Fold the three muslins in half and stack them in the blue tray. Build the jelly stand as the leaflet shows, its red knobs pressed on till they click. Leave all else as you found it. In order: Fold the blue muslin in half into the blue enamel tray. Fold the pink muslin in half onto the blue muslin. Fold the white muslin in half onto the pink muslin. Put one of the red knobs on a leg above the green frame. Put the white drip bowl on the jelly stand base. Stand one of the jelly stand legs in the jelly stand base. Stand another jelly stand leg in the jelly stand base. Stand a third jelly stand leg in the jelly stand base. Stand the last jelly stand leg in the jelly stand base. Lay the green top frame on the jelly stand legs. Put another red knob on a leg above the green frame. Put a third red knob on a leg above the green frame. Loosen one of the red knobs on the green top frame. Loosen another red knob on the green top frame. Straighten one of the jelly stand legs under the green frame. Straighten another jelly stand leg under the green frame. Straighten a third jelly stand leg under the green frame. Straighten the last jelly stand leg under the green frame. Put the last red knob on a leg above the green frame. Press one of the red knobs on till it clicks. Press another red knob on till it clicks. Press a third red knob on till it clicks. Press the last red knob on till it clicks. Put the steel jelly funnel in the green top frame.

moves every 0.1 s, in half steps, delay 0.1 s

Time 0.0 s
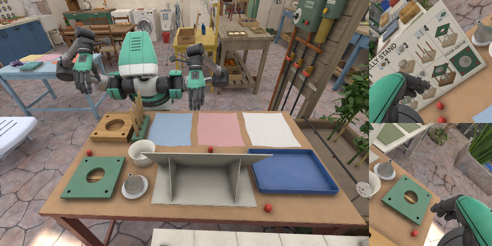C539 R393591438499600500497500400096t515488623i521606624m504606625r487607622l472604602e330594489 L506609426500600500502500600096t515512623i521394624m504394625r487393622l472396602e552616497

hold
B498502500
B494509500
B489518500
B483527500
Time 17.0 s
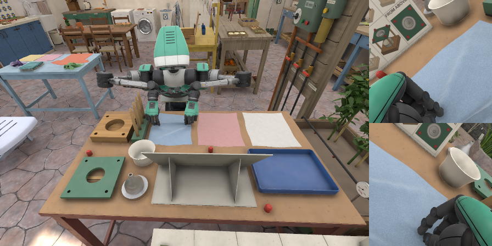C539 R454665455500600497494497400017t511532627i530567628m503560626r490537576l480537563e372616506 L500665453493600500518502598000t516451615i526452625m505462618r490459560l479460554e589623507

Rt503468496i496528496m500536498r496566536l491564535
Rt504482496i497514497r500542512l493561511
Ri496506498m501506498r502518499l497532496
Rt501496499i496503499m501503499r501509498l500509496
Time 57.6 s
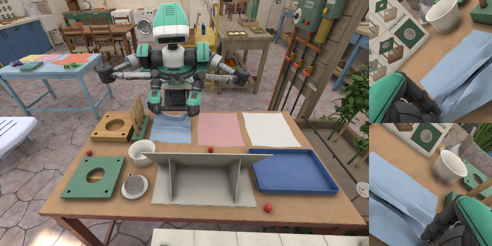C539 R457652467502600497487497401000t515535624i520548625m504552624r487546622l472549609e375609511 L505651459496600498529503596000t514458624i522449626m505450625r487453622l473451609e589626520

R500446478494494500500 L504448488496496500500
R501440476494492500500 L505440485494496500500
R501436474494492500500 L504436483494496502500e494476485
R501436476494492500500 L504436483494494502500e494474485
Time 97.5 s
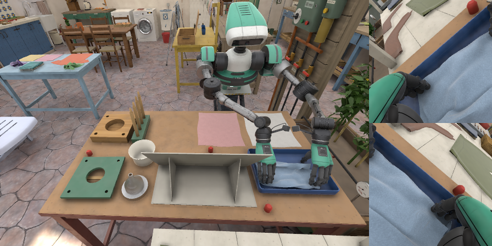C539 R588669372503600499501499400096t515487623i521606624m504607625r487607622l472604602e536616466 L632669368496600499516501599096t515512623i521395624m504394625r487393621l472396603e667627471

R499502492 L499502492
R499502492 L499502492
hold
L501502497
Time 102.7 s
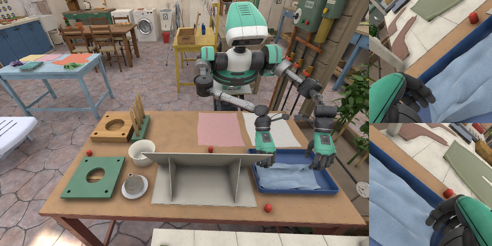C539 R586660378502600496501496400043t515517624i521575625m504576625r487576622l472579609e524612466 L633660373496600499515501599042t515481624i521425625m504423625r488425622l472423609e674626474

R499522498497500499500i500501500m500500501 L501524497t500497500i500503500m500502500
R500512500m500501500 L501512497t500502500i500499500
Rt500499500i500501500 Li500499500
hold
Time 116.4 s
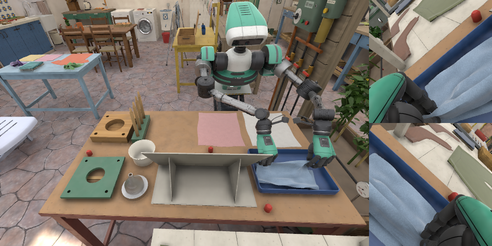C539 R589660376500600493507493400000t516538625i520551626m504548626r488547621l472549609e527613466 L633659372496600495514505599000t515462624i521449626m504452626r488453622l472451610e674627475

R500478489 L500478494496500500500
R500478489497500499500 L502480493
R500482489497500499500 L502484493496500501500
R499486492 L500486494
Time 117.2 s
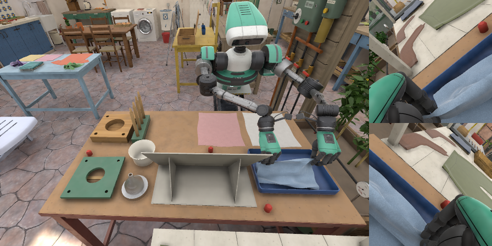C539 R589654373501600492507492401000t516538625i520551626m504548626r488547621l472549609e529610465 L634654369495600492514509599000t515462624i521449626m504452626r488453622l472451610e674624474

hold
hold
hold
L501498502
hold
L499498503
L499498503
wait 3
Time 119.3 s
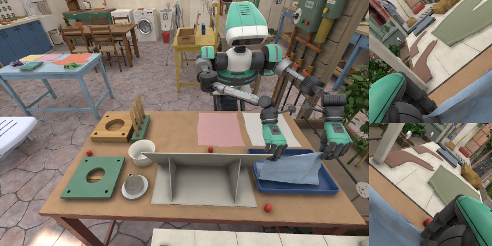C539 R588636367502598478507478403000t516538625i520551626m504548626r488547621l472549609e529603465 L634635365493597479513522597000t515462625i521449626m504452626r488453622l472451610e674618473

R494426507t501516494 L498424507496500500500
R493424509497500499500 L495424510e500466496
R491424510497500499500 L494426513498500501500e501468497
R492426512 L495426515498500501500e499468496
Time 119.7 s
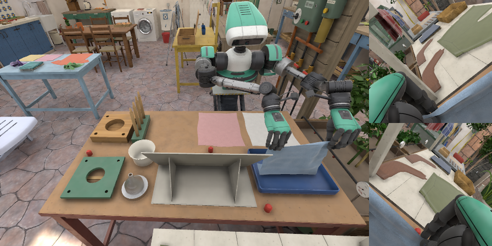C539 R587622368502597476507476403000t516538625i520551626m504548626r488547621l472549609e527596466 L633620366493597476513525596000t515462624i521449626m504452626r488453622l472451610e674612472

R488428513499500498500 L493430516498500501500e497470497
R487432516 L489432517e494468496
R484436519504500499500 L486436520503500501500
R479438523506500500500 L481438524506500500500
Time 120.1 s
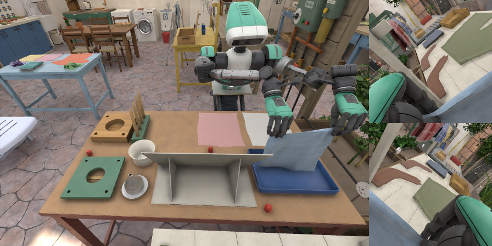C539 R585607371504597475507475403000t516538625i520551626m504548626r488547621l472549609e525590467 L632606369493597475513526596000t515462624i521449626m504452626r488453622l472451610e673606471

R472438528506500500500 L475440531506500500500
R468440534507500502500 L471442535506500498500
R466444539e472480506 L466444539506500498500
R466450539504500500500 L466450539506500500500
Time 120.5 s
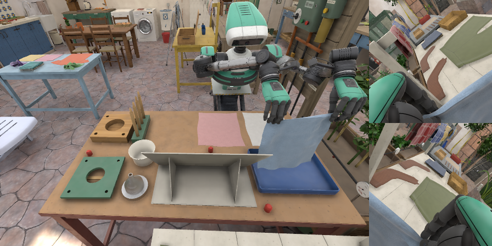C539 R579595377503598480507479402000t516538625i520551626m504548626r488547621l472549609e521585469 L626594376494598479514522597000t515462624i521449626m504452626r488453622l472451610e669599470

R469460536504500500500 L469460537506500500500
R476468526504500500500 L475470529
R484478519504500500500 L483478522
R492488512 L492488512
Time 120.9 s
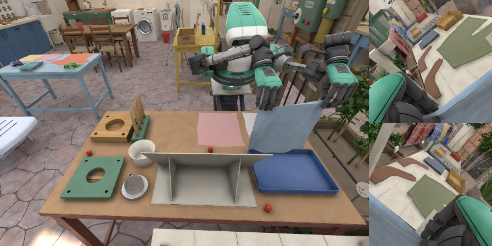C539 R574588384503598482507482402000t516538625i520551626m504548626r488547621l472549609e516583471 L621587383494598482513519597000t515462624i521449626m504452626r488453622l472451610e667596469

hold
hold
hold
hold
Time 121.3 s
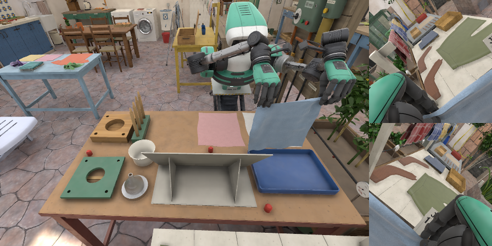C539 R573587384503598483507483402000t516538625i520551626m504548626r488547621l472549609e515582471 L620586384494598482513518597000t515462624i521449626m504452626r488453622l472451610e667596469

hold
B500499500
B499493500
B497485500
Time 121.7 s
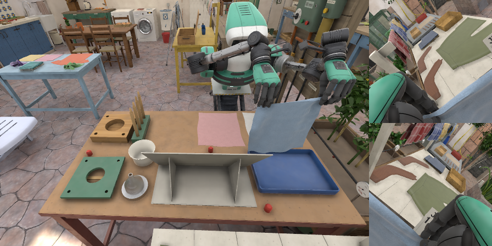C539 R573587384503598483507483402000t516538625i520551626m504548626r488547621l472549609e515582471 L620586384494598482514518597000t515462624i521449626m504452626r488453622l472451610e666596469

L496498501502500499500 B495475500
B494467500
L493496503 B493459500
B492453500
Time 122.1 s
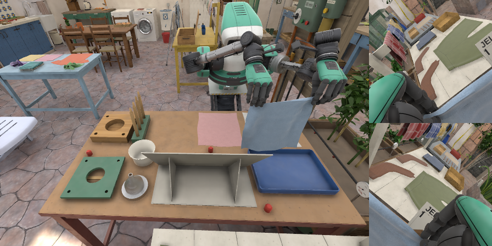C539 R562587387503598483507483402000t516538625i520551626m504548626r488547621l472549609e502582473 L610586386494598483514518598000t515462624i521449626m504452626r488453622l472451610e654595472

B490447500
B489442500
B489438500
B489436499
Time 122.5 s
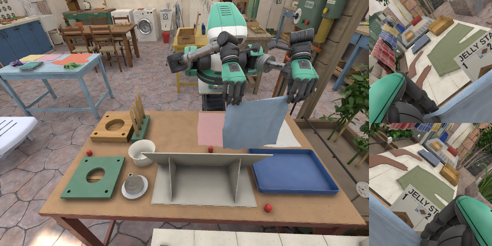C539 R541587391503598483507483402000t516538625i520551626m504548626r488547621l472549609e480582478 L588586390494598483514517598000t515462624i521449626m504452626r488453622l472451610e631595476

B488434499
B488434500
B489436500
B489439500
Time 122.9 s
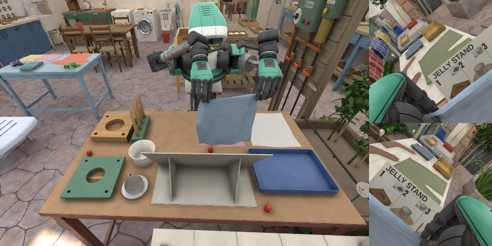C539 R513587396503598483507483402000t516538625i520551626m504548626r488547621l472549609e453582483 L561586396494598483514518598000t515462624i521449626m504452626r488453622l472451610e604595481

B489443499
B490448500
B492454500
B493460500
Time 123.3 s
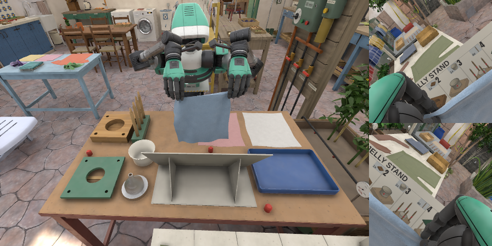C539 R490587401503598483506483402000t516538625i520551626m504548626r488547621l472549609e431582488 L538586400495598483514518597000t515462624i521449626m504452626r488453622l472451610e583595486

B495468500
B496477500
B497486500
hold
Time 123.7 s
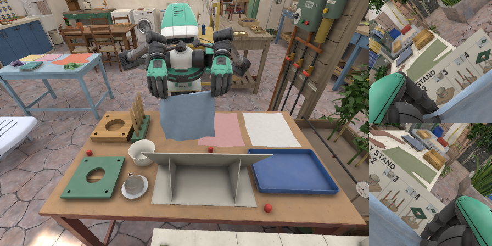C539 R478587403503598483506483402000t516538625i520551626m504548626r488547621l472549609e421582490 L525586403495598483514518597000t515462624i521449626m504452626r488453622l472451610e573595488

hold
hold
hold
hold
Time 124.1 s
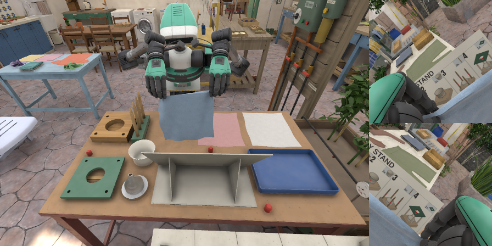C539 R479587404503598483507483402000t516538625i520551626m504548626r488547621l472549609e421582490 L526586403494598483514518597000t515462624i521449626m504452626r488453622l472451610e572595488

hold
hold
hold
hold
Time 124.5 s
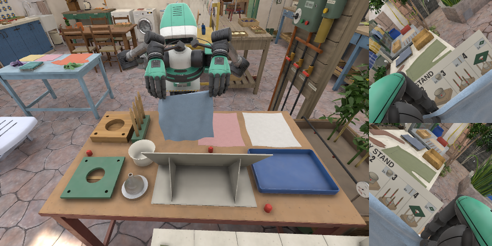C539 R478587404503598483506483402000t516538625i520551626m504548626r488547621l472549609e421582490 L525586403494598483514518597000t515462624i521449626m504452626r488453622l472451610e572595488

hold
hold
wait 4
R494502500 L494504500
R489506500 L489510500
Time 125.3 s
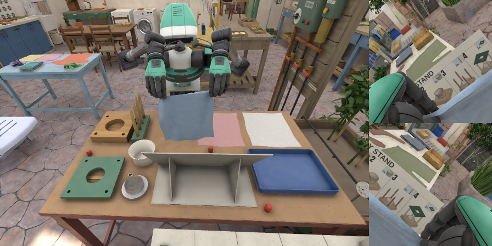C539 R478587404503598483507483402000t516538625i520551626m504548626r488547621l472549609e421582490 L525586403494598483514518597000t515462624i521449626m504452626r488453622l472451610e572596488

R481512501 L481518501
R477516500 L475524501
R468518501 L468532501500502500500
R466520500 L466536500
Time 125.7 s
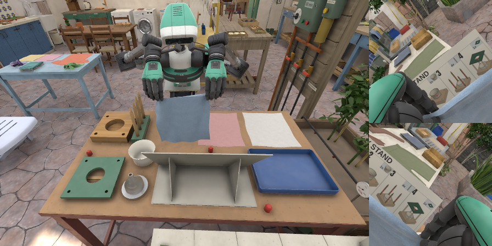C539 R473590404503598483506483402000t516538625i520551626m504548626r488547621l472549609e416585491 L520591403494598483514518597000t515462624i521449626m504452626r488453622l472451610e571598487

R464522501 L466538500
R463524499 L463536499
R463522499 L463536499500502500500
R464520501 L464536501
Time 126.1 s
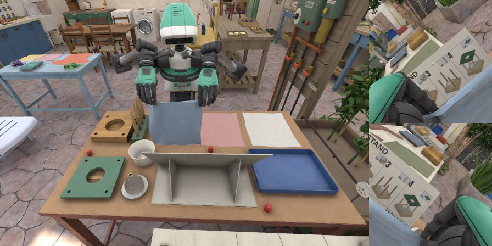C539 R466595403503598483506483402000t516538625i520551626m504548626r488547621l472549609e409588492 L513599403494598483515518597000t515462624i521449626m504452626r488453622l472451610e569602486

R468520501 L468534501
R472518500 L472530500
R478512500 L478520500
R485508501 L485514501
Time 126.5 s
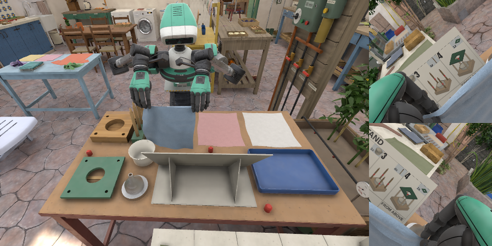C539 R461598403503598483506482402000t516538625i520551626m504548626r488547621l472549609e405590493 L508604402494598483515518597000t515462624i521449626m504452626r488453622l472451610e568605486

R493504503 L492508501
L498502501
hold
R500498500
hold
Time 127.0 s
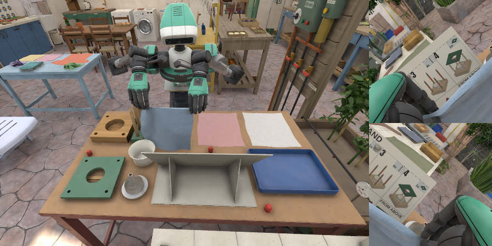C539 R459599404503598483507483402000t516538625i520551626m504548626r488547621l472549609e403591494 L506606403494598483515518597000t515462624i521449626m504452626r488453622l472451610e567606485

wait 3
R501506502 L501506502
R501512502 L501514502
R500522504 L500522506
R500526511 L500526511
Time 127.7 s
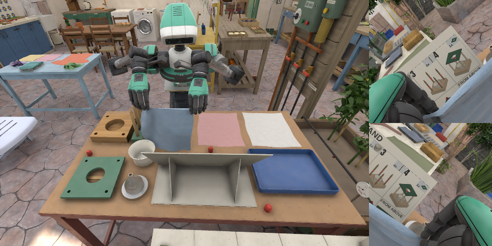C539 R459601404503598483506483402000t516538625i520551626m504548626r488547621l472549609e402592494 L506608403494598483515518597000t515462624i521449626m504452626r488453622l472451610e568607486

R501528519 L499528520502502499500
R499526526503500501500 L501526525504502500500e520512507
R500522532504500500500 L500524532
R501520536 L501520536
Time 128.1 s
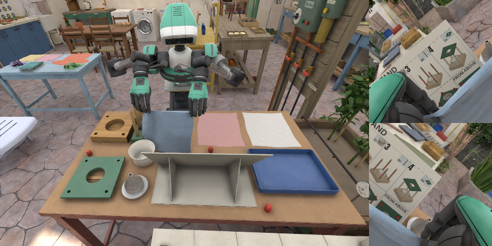C539 R459606408502599484506483402000t516538625i520551626m504548626r488547621l472549609e398595495 L506613407494599485516516597000t515462624i521449626m504452626r488453622l472451610e572611487

R502518540504500499500 L500518539504500499500
R501518540 L501516540
R502516538504498500500 L500516539
R501518536 L501518536502500499500
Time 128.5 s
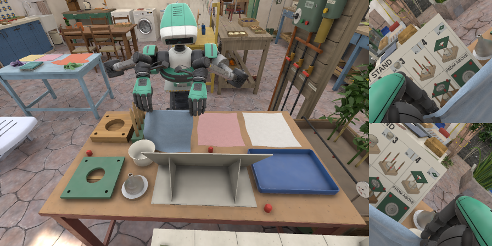C539 R460610414503599485506485401000t516538625i520551626m504548626r488547621l472549609e395596498 L506617413494599486516515598000t515462624i521449626m504452626r488453622l472451610e575613488

R501520536504500500500 L500522534504500500500
R500524534 L500524534504500500500
R500526532504500500500 L500526534504500500500
R501526532 L500526532504500499500
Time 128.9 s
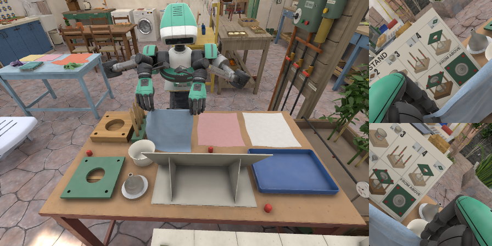C539 R460615422503599487506487401000t516538625i520551626m504548626r488547621l472549609e390599501 L507622421494599488516513598000t515462624i521449626m504452626r488453622l472451610e579617491

R501526532504500500500 L500528532504500499500
R501528532504500500500 L500528532504500499500
R501528532504500500500 L501528530504500500500
R501528532504500500500 L501528530506500500500e515506511
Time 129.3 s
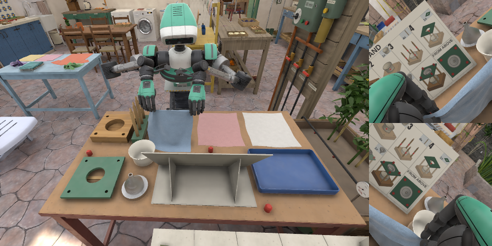C539 R460620428502599490506489401000t516538625i520551626m504548626r488547621l472549609e388600502 L507627427495599490516511598000t515462624i521449626m504452626r488453622l472451610e581619493

R501528530 L501528530
R501528530504500500500 L501528530504500499500
R501530530504500500500 L501530530504500499500
R501530530504500500500 L500528528504500499500
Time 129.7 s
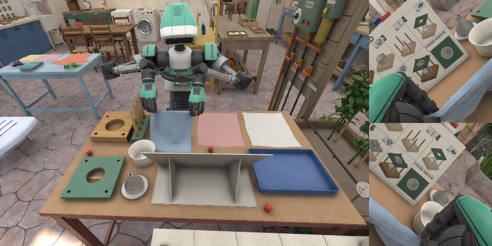C539 R460627435502600492506492400000t516538625i520551626m504548626r488547621l472549609e385602505 L507633434495600493516508598000t515461624i521449626m504452626r488453622l472451610e585622496

R500530528504500500500 L500530528504500500500
R500530528504498500500 L501530530504500500500
R500530528506500500500 L499532530506502500500
R500530528 L499530530506502498500
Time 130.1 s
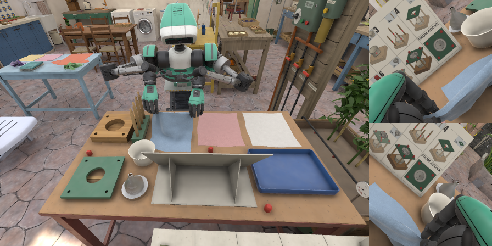C539 R460633441502600495507495400000t516538625i520551626m504548626r488547621l472549609e382605507 L507640440495600495516505599000t515461624i521449626m504452626r488453622l472451610e587625498

R503530529504500500500 L500532528506500498500
R502530527504500500500 L500532528
R500530528506500500500 L501532530504500500500
R500530528506500500500 L501530530506500500500
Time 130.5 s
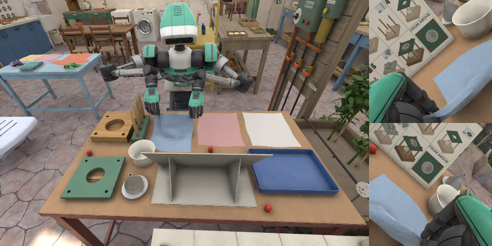C539 R460638445502600498506498400000t516538625i520551626m504548626r488547621l472549609e381606508 L507645445496600498516502599000t515461624i521449626m504452626r488453622l472451610e589627500

R501530530 L502528527
R501530530504498500500 L499528526504500499500
R501528530504500500500 L499526526504500499500
R501528530504500500500 L499524526504500499500
